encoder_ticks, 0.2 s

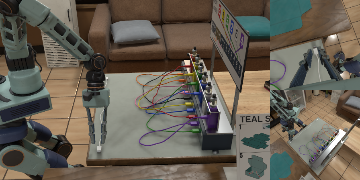R joints -77 -32 -124 129 -75 51 125, 185 -398 836, -20 -37 -91, -88 47 0, 24. Torso joints 271. Base. Camera -139 -1312 1623, 40 75 -52, 87 -49 -3
1170,1687,640,3519,1199,2623,3473,24,271,0,0,2048

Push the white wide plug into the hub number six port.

1157,1673,628,3521,1180,2624,3493,24,271,0,0,2048
